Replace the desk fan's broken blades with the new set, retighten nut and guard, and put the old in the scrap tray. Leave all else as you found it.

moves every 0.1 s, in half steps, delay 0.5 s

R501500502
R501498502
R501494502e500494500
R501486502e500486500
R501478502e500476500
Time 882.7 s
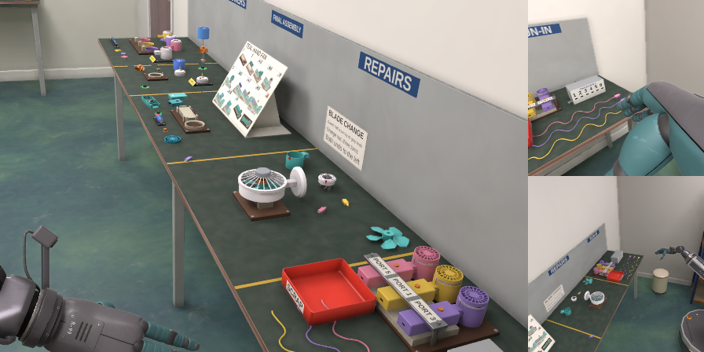C526 R471620385545567559585489449093t515490622i521603619m504605623r487605619l472601598e402604370

R501472502e501472502
R501466502e500466500
R501460502e500460500
R501452502e503452500
R501446502e503448500
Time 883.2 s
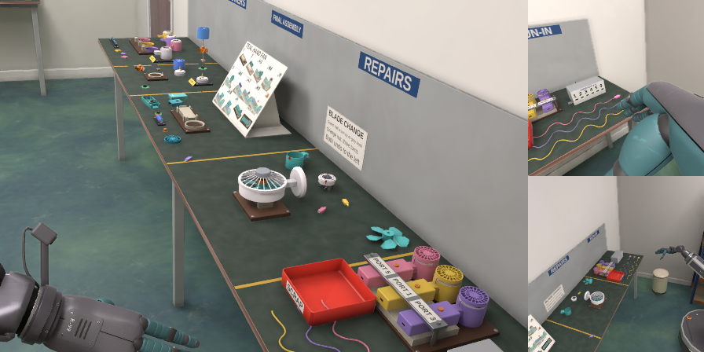C526 R471618385545567559585488449093t515490622i521603619m504605623r487605619l472601598e402602370

R501448502e503448500
R503452500e503452500
R503458500e500456500
R501464502e500462500
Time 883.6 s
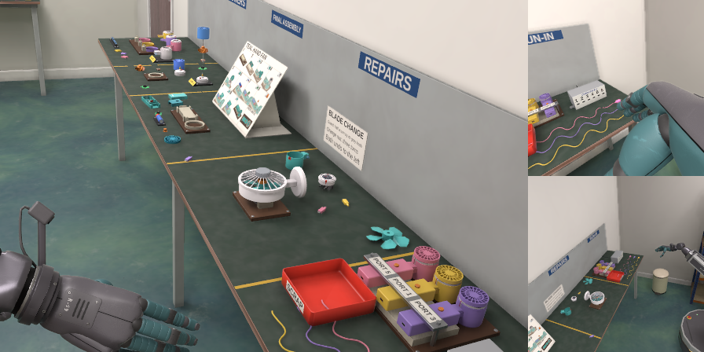C526 R471611385545567559585489449093t515490622i521603619m504605623r487605619l472601598e402594370

R501460502e500458500
R503456503e500454500
R503456503e501456502
R501460502e500458500
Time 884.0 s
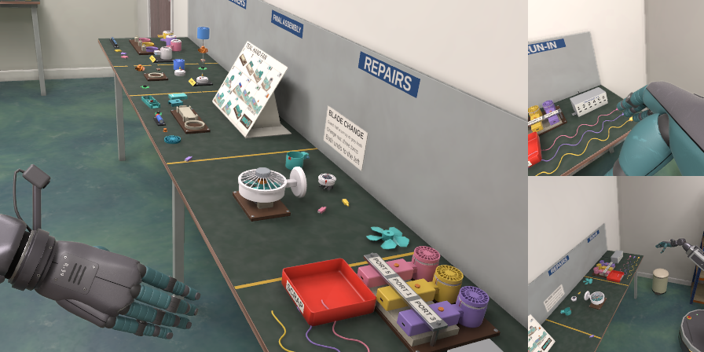C526 R471599385545567559585488449093t515490622i521603619m504605623r487605619l472601598e402583370

R501458502e500458500
R501456502e500456500
R501458502e500456500
R501458502e500456500
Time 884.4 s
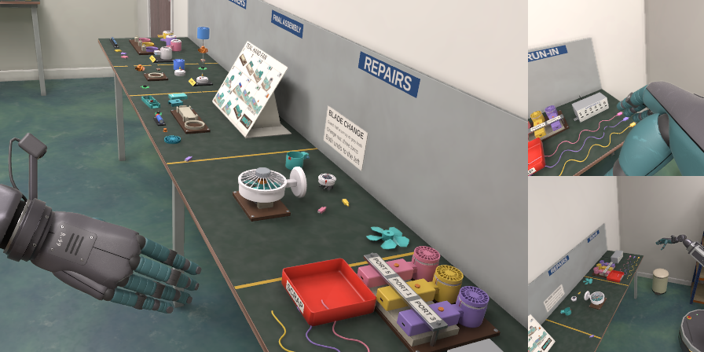C526 R471590385545567559585489449093t515490622i521603619m504605623r487605619l472601598e402574370

R501456502e500454500
R501454502e500452500
R503454500e501454502
R504454502e502454499
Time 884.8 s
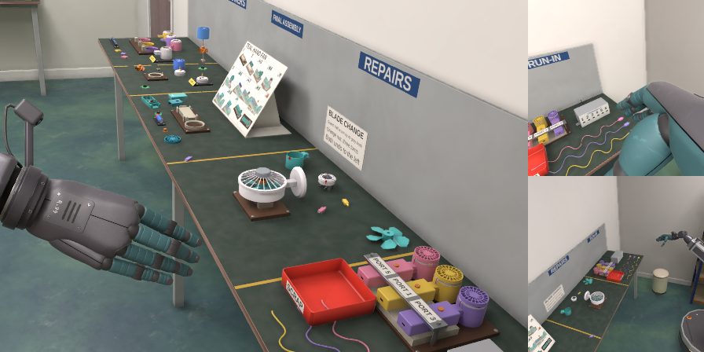C526 R471580385545567559585489449093t515490622i521603619m504605623r487605619l472601598e402564370

R503462503e501462502
R501466502e498464501
R501462502e500460500
R501456502e500456500
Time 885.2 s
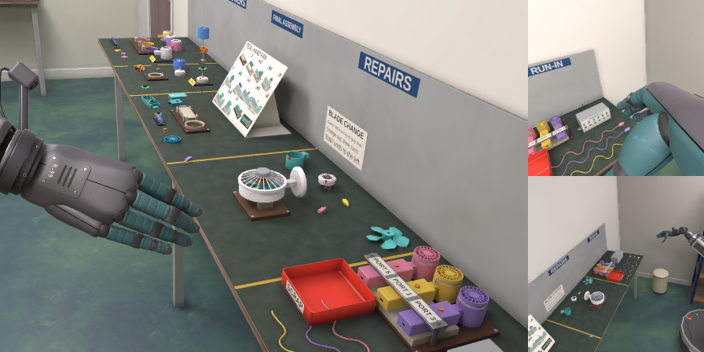C526 R471571385545567559585489449093t515490622i521603619m504605623r487605619l472601598e402555370

R501456502e500456500
R501456502e500456500
R503458503e500456500
R503456503e501454502
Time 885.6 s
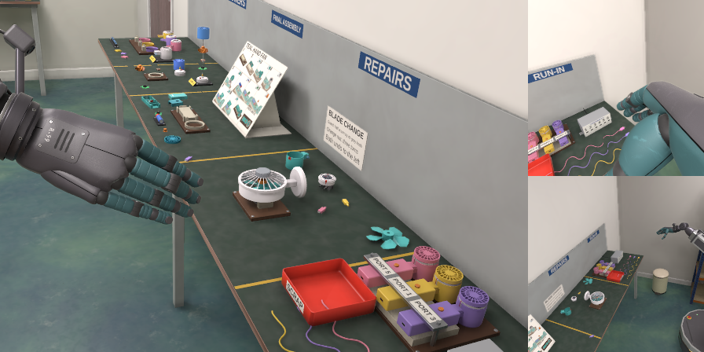C526 R471562385545567559585489449093t515490622i521603619m504605623r487605619l472601598e402546370

R501456502e500456500
R501454502e500454500
R503454500e501454502
R504460502e503460500
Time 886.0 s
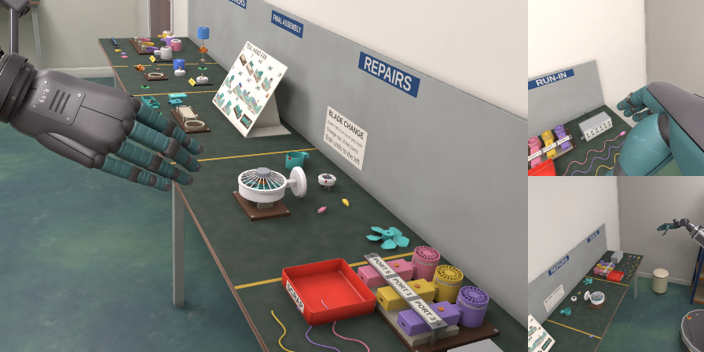C526 R471552385545567559585488449093t515490622i521603619m504605623r487605619l472601598e402536370

R503468503e500466500
R501474502e498470501
R501480502
R501488502
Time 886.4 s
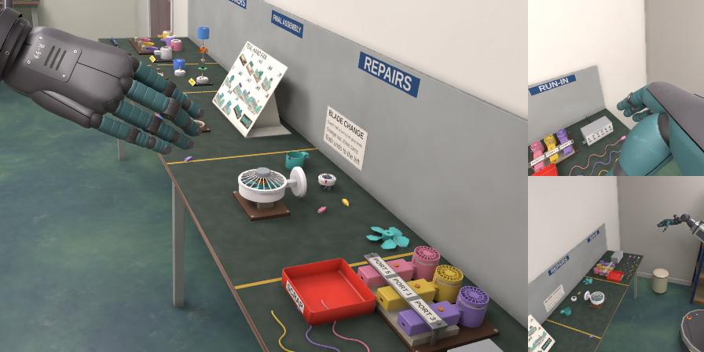C526 R471542385545567559585488449093t515490622i521603619m504605623r487605619l472601598e402526370

hold
hold
R503498503
hold
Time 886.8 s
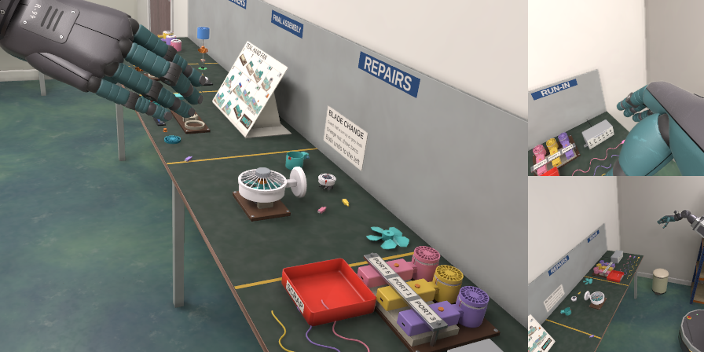C526 R471535385545567559585489449093t515490622i521603619m504605623r487605619l472601598e402518370

hold
hold
B504500500
B512501500
B520501500
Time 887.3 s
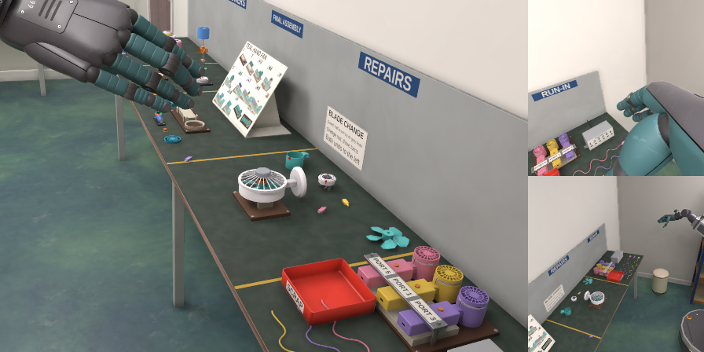C526 R471533385545567559585489449093t515490622i521603619m504605623r487605619l472601598e402517370

B528502500
B536502500
B543503500
B549503500
B555503500
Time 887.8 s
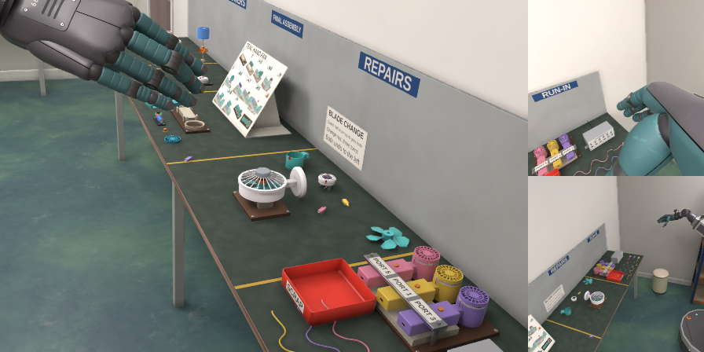C526 R472533386545567560585488449093t515490622i521603619m504605623r487605619l472601598e404517372

B559503500
R503500500 B563504500
B566504500
B567504500
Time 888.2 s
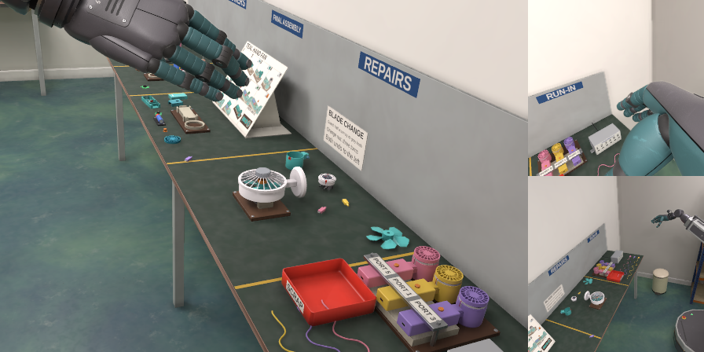C526 R484533397545567560585489449093t515490622i521603619m504605623r487605619l472601598e415517382

B568504500
B567505500
B566504500
B563504501
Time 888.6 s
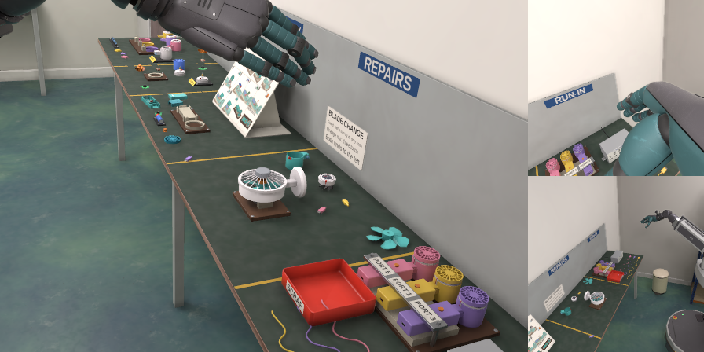C526 R503533413545567559585489449093t515490622i521603619m504605623r487605619l472601598e435517398

B560504501
B556503500
B550503500
B544503500
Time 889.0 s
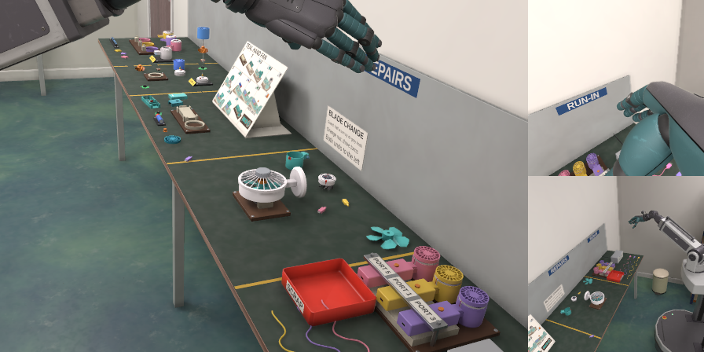C526 R526533433545567559585489449093t515490622i521603619m504605623r487605619l472601598e457517418

B536502500
B529501500
B521501500
B513501500
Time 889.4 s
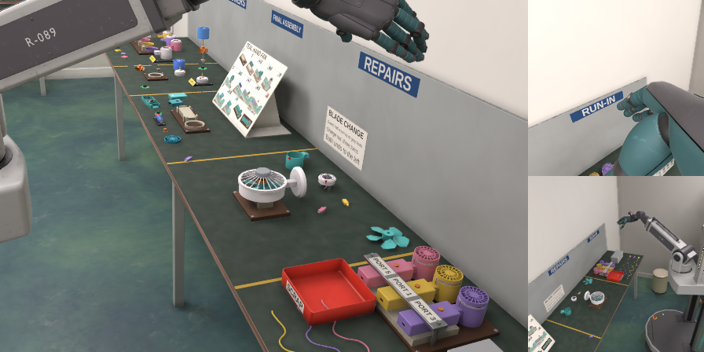C526 R545533451545567559585489449093t515490622i521603619m504605623r487605619l472601598e477517435

hold
hold
hold
hold
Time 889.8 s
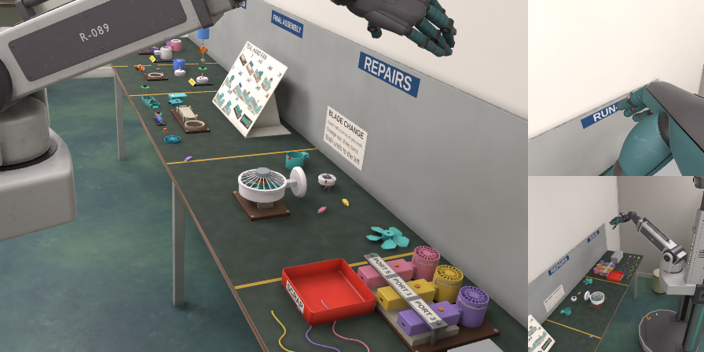C526 R558533462545567559585489449093t515490622i521603619m504605623r487605619l472601598e489517446

hold
hold
Rr500498501
Ri501500500m501500500r500479503l500492504
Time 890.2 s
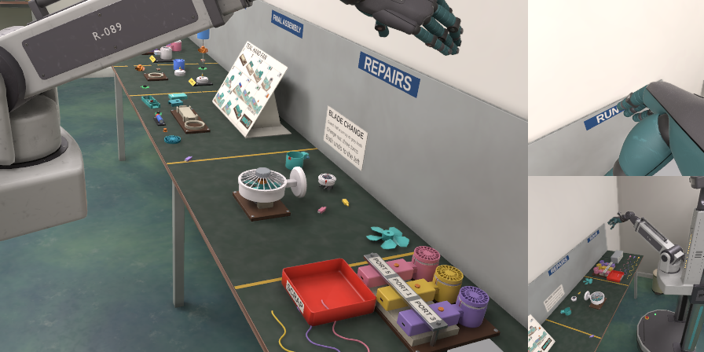C526 R560533464545567560585489449093t515490622i521603619m504605623r487605619l472601598e491517448

Ri502500500m502500500r500454495l502470507
Rr503435471l507443493
Ri502500500r504449461l510442472
Rr503474468
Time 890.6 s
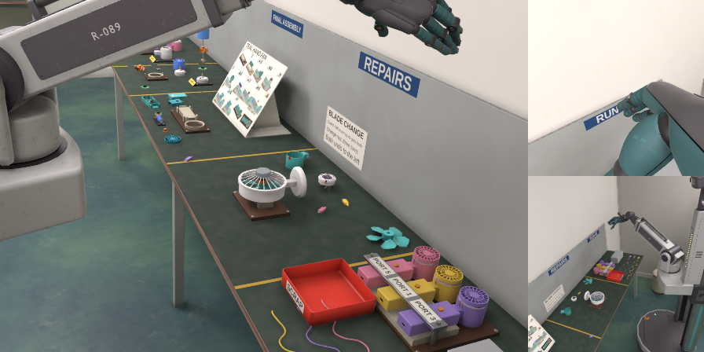C526 R560533464545567560585489449093t515490622i521603619m504605623r487605619l472601598e491517448

Rr501492484l505485476
Rr500498496
Rr500499497l501499496
R502506509r501498494l500500498
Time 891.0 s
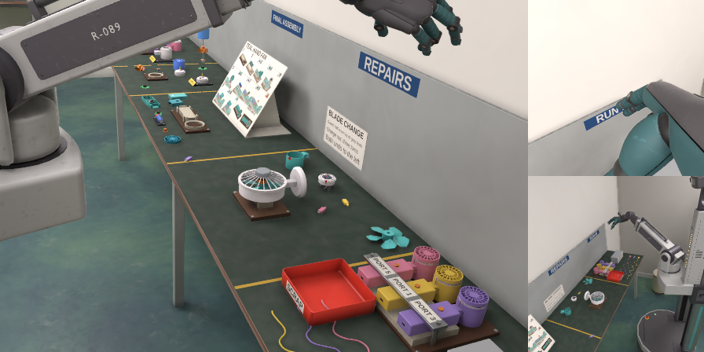C526 R560533464545567560585489449093t515490622i523603619m506605623r489548608l475558602e491517448

R504518523501500504500
R507534542501500510500
R507550560502500514500
R504566581503500519500
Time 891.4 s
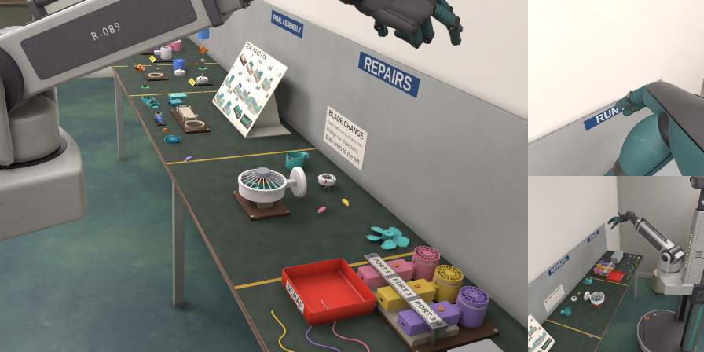C526 R560533464545567560585489449093t515490622i524603619m506605623r491533584l482533573e491517448

R500578598500500521500
R491592613498500523500
R482600623497500524500
R470608634494502526500
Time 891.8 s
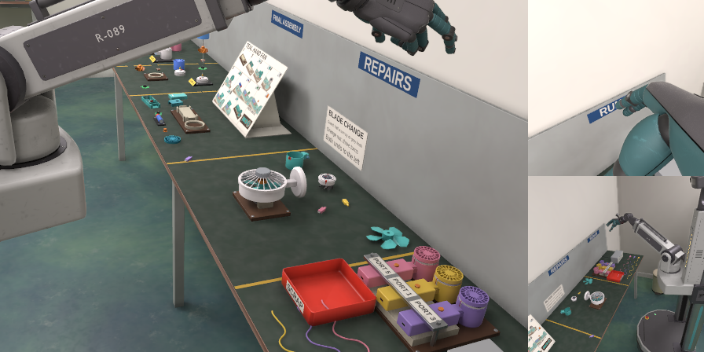C526 R561538470542568560586493449093t515490622i524603619m506605623r492531579l482533571e492519452

R458610639491502523500
R445610639487502519500
R433612637485504516500
R425608630484504512500
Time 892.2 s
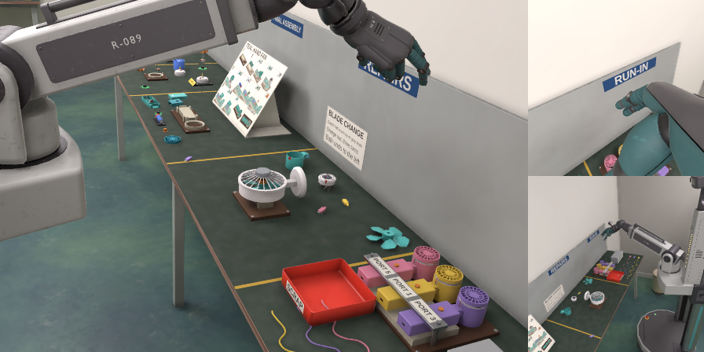C526 R559557492531574560585507448093t515490622i524603619m506605623r492531578l482533571e495527468

R415600623484502506500
R411590611484502503500
R409582599485502497500
R411572590486500493500
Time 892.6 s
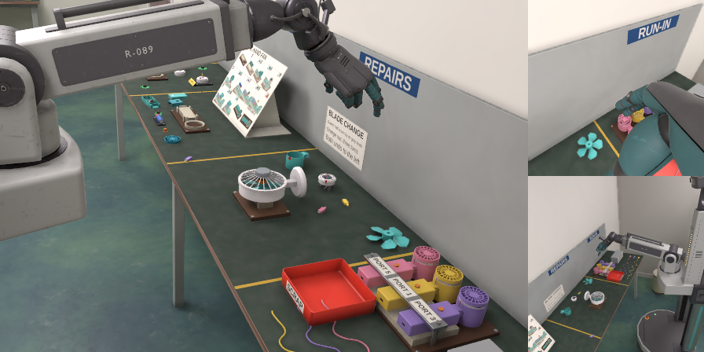C526 R548581522520582553582516445093t515490622i524603619m506605623r492531578l482533571e493541494

R413562580489498491500
R420552566491496489500
R428542554494496490500
R440532544495496491500
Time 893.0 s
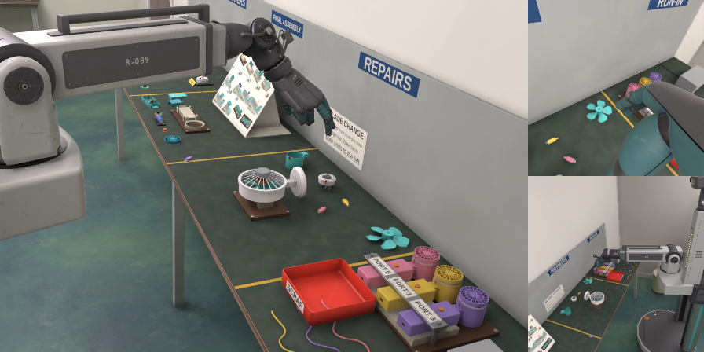C526 R529603547519589542580511441093t515490622i524603619m506605623r492531578l482533571e479556521

R454524532496496493500
R467518520498496494500
R484510512500498497500
R494504505
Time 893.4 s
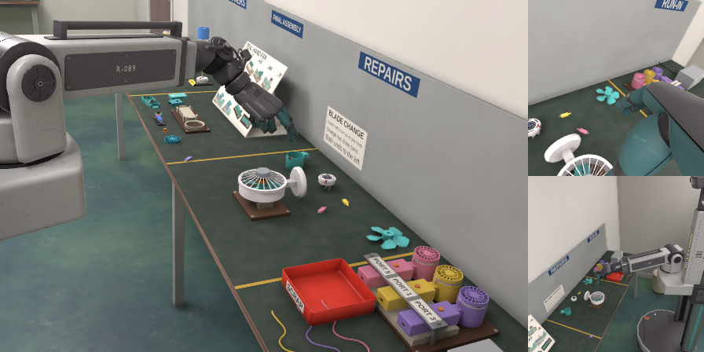C526 R511616563527590534581498441093t515490622i524603619m506605623r492531578l482533571e461569538

hold
hold
hold
hold
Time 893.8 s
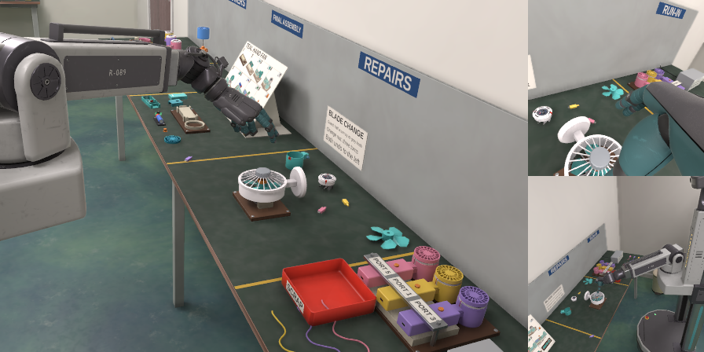C526 R501621569532589532582492443093t515490622i524603619m506605623r492531578l482533571e450576544

hold
R506500498
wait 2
R503500500
hold
R503502500498502501500t500502500i500499500m500499500
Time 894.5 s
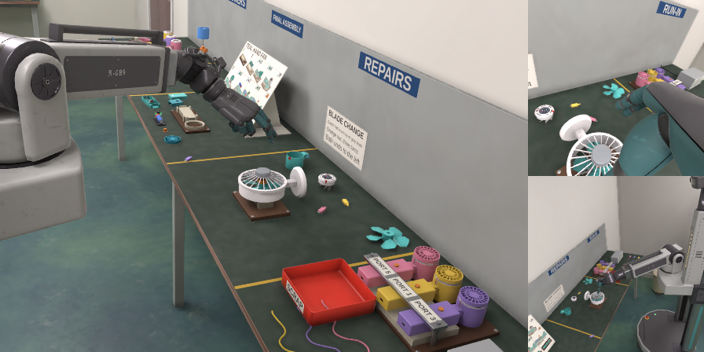C526 R501621570531589533582492443093t515490622i524603619m506605623r492531578l482533571e449576545

R510514499497516508500t500505500i500496501m500495500
R518526500494532518500t500508500i500493502m500492500
R523534502490544525500t500510500i500491503m500489500
R523536502488552529500t500511500i500492503m500489500
R523534502486554530500t500511500i500491502m500489500
R521534500486556530500t500511500i500491501m500489500
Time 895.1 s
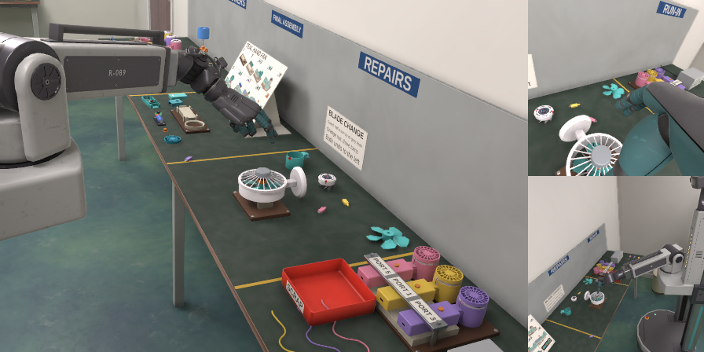C526 R501621570531589532582492443093t515490622i524603619m506605623r492531578l482533571e450576545

R520538499486554530500t500509500i500490501m500489500
R518542500488552529500t500507500i500495500m500495500
R514546501491540523500t500505500i500496500m501496500
R509548498496522514500t500501500i500497500
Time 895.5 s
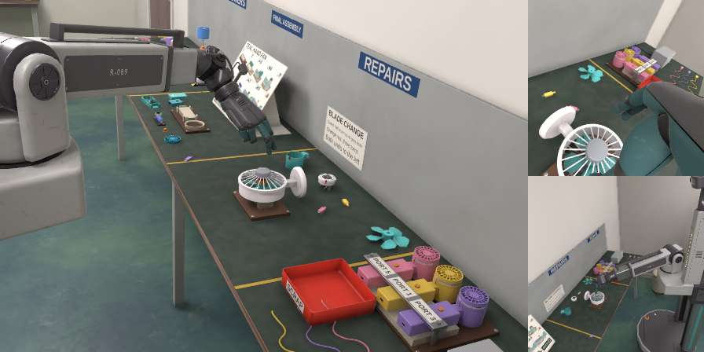C526 R504628569524595518561500421078t515501622i524594622m506594623r492531578l482533571e461578559

R505540496498510507500t500499500i500497500m500498500
R503526497t500501500
R503514500t500505499i499498500m500496499r500500499l501500499
Rt499500500i500501500m500499500l501500500
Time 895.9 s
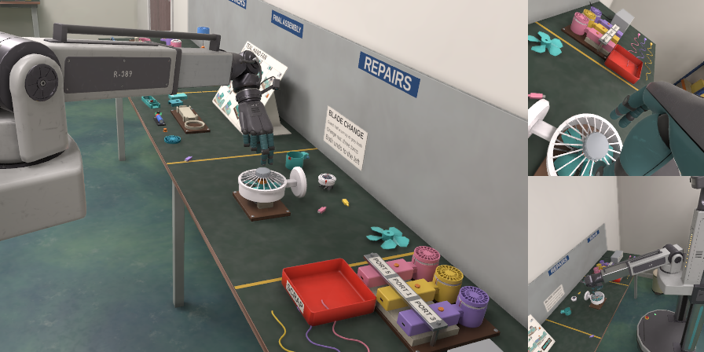C526 R507636569506600503525501403055t515513622i524583623m506581623r492531578l481533571e480583573

Rt500502500i500499500m500499500
Rt500499500m500502500
Ri500501500m500499500
R503502500t500503500i500497500m500495500
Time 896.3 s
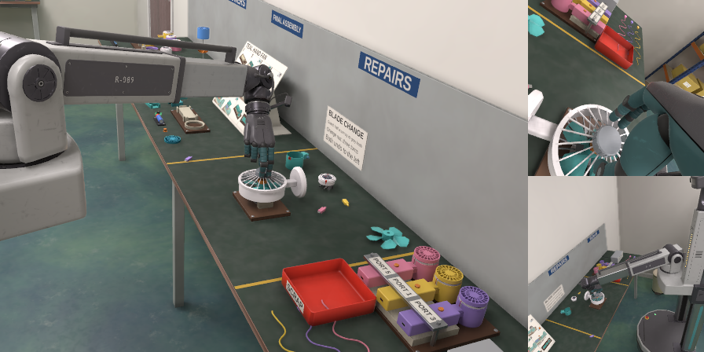C526 R508644569500600500514500401051t515514622i524580623m506580623r492531578l482533571e487590576

R504502502t500504500i500496500m500495500
Ri500496500m500495500
Ri500495500m500499500
Rt500503500i500493500m500500499
Rt500503500m500501500
Rt500504500i500498500
